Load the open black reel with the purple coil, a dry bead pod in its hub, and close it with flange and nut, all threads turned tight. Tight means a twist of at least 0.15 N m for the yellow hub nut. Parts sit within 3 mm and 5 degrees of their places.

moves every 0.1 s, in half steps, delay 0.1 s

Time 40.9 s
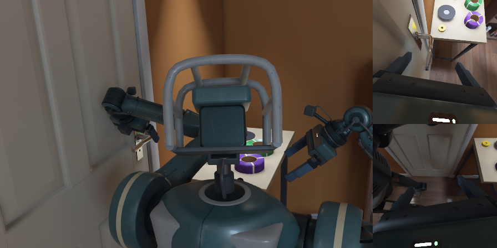C519 R560615494429565525521486597110e634633442 L457612562522574563588514454110e513596510

hold
R500496500 L500496500
R500484500e500484500 L500484500e500484500
R500468500e500468500 L500468500e500466500
R500454500e500454500 L500454500e500454500
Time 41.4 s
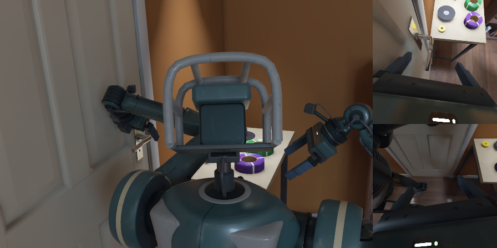C519 R560612495429565525521486597110e634632442 L457610562521574563588514454110e513595510

R500446500e499448503 L500446500e498450501
R500446500e500448504 L500444500e498450501
R500452500e501454502 L500450500e498454501
R500460500e500460500 L500460500e500458500
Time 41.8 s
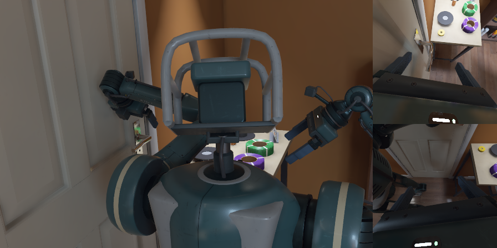C519 R560600495429566525521486597110e634619442 L457597562522574563588514454110e513582510

R500460500e500460500 L500462500e500458500
R500460500e499458498 L500460500e500458500
R500462500e500460496 L500464500e502460499
R500474500e501470493 L500474500e503468501
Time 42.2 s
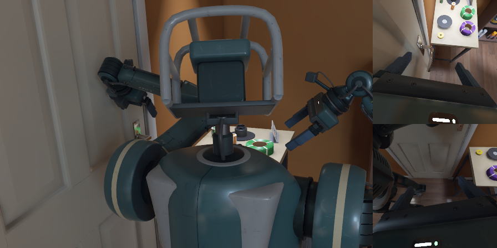C519 R560591495429565525521486597110e634610442 L457589562522574563588514454110e513573510

hold
hold
hold
hold
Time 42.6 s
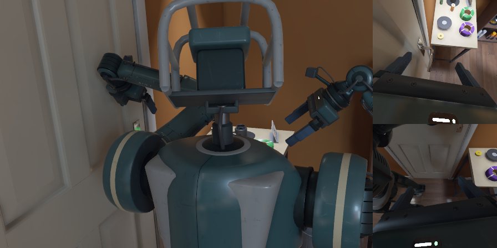C519 R560590495429565525521486597110e634608441 L457588562522574563588514454110e513571510

hold
hold
B502498502
B505494506
B509490511
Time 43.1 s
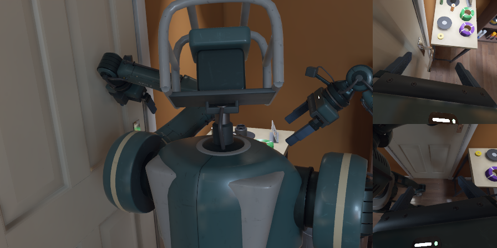C519 R560590495429566525521486597110e634608442 L457588562521574563588514454110e514571510

B512486515
B515482520
B518479523
B521476527
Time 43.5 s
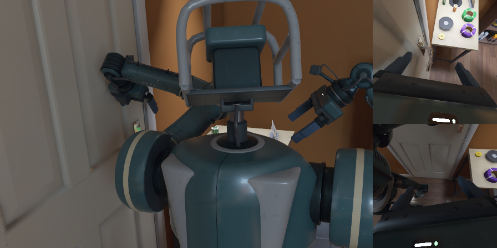C519 R565590500427565521515486598110e643608452 L458588561518574565590514459110e518571513

B524473530
B526471533
B529469535
R500500500 B531467538
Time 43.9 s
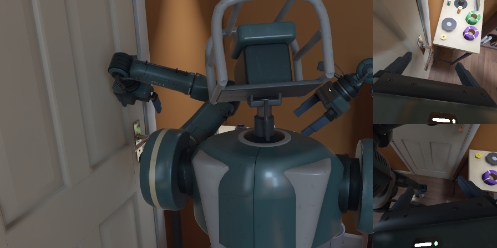C519 R572590509426565515507486599110e651608465 L460588560512574566593514467110e523571517

B532465540
B533463541
B534462542
B535462543
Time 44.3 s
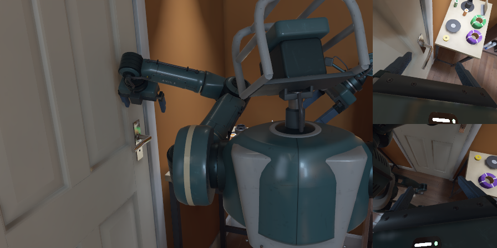C519 R581590524425566504493486599110e667608494 L463588560503574567597514480110e532571526

B534462543
B534463542
B534463542
B533464540
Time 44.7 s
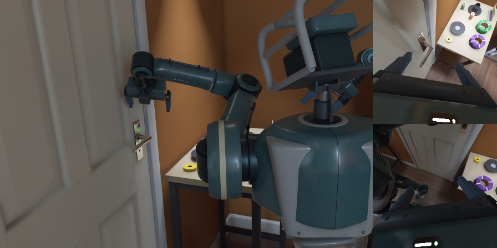C519 R588590539425565495481486597110e677608520 L467588560495574567599514492110e539571535

B531466538
B529468536
B527470534
B525472532
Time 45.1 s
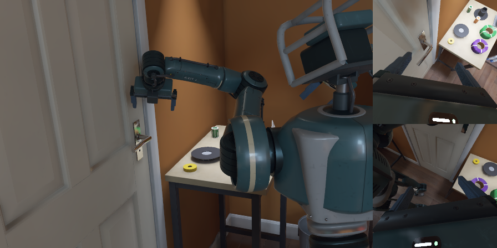C519 R592590551425565487472486595110e682608538 L469588560488574566599514502110e543571541

B522475528
B519478524
B516481521
B513485517
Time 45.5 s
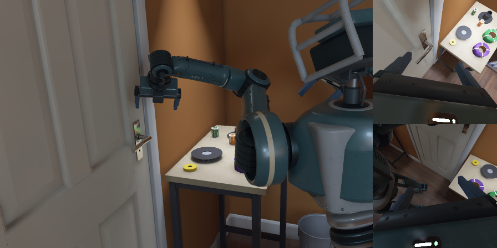C519 R594590561427565481464486592110e685608556 L471588560483574565599514510110e547571548

B510489513
B507492508
B503496504
B501498503
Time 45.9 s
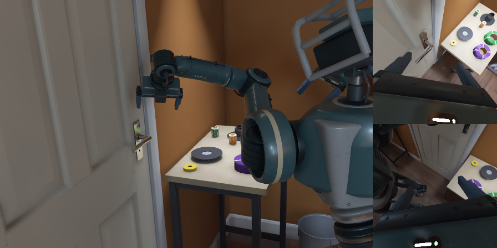C519 R595590566427565479461486591110e686608565 L472588561481574564598514513110e548571551

B501497507
B502493512
B503490519
B504487525
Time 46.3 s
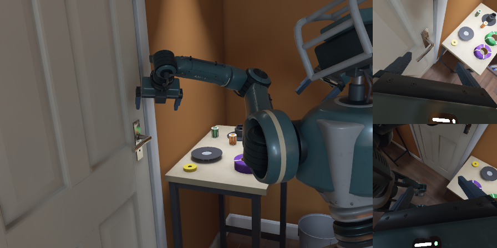C519 R594590567428565477458486590110e685608570 L471588557479574563598514517110e548571551

B505483531
B506480536
B507478541
B507476546
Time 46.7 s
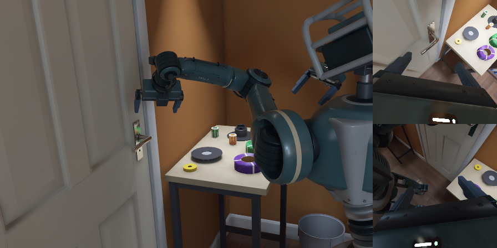C519 R592590569430565470450486586110e683608579 L471588549473574561596514525110e548571549

B508473551
B509471556
B511468560
B511467563
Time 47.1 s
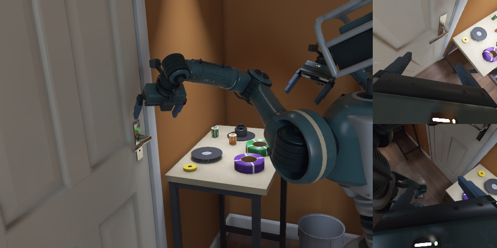C519 R588590573437566458436486575110e675608601 L472588532463574555590514542110e547571546

B512465566
B512464569
B512463571
B513462573
